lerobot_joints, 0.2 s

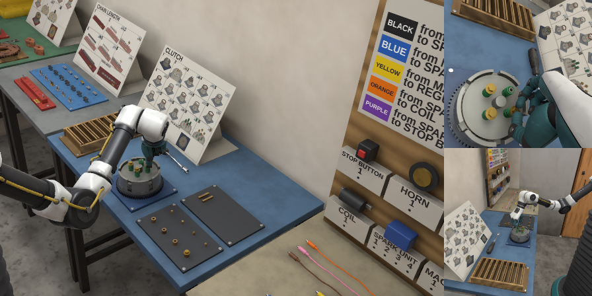R joints 29 23 85 36 -85 -24, 551 -349 955, -8 -3 -100, 91 41 -8, 0, tips 18 36 106, 20 57 107, 6 44 65, -10 41 58, -21 40 52. Torso joints 432. Base. Camera -544 -845 1852, 80 20 -57, 28 -96 7
{"j1.pos": 29.5, "j2.pos": 23.3, "j3.pos": 84.6, "j4.pos": 36.2, "j5.pos": -85.0, "j6.pos": -24.1, "grip.pos": 0, "thumb_x.pos": 17.6, "thumb_y.pos": 36.0, "thumb_z.pos": 106.4, "index_x.pos": 19.6, "index_y.pos": 57.2, "index_z.pos": 107.4, "middle_x.pos": 6.0, "middle_y.pos": 43.6, "middle_z.pos": 64.7, "ring_x.pos": -9.6, "ring_y.pos": 40.6, "ring_z.pos": 57.6, "little_x.pos": -21.3, "little_y.pos": 40.0, "little_z.pos": 52.3, "t1.pos": 431.7, "forward.pos": 0.0, "left.pos": 0.0, "turn_left.pos": 0.0}

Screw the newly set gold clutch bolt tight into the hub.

{"j1.pos": 25.9, "j2.pos": 17.3, "j3.pos": 89.3, "j4.pos": 14.7, "j5.pos": -82.5, "j6.pos": 3.8, "grip.pos": 0, "thumb_x.pos": 19.2, "thumb_y.pos": 46.2, "thumb_z.pos": 100.7, "index_x.pos": 20.4, "index_y.pos": 48.6, "index_z.pos": 102.7, "middle_x.pos": 6.0, "middle_y.pos": 44.1, "middle_z.pos": 63.6, "ring_x.pos": -10.1, "ring_y.pos": 41.4, "ring_z.pos": 56.4, "little_x.pos": -21.0, "little_y.pos": 40.4, "little_z.pos": 52.0, "t1.pos": 431.6, "forward.pos": 0.0, "left.pos": 0.0, "turn_left.pos": 0.0}
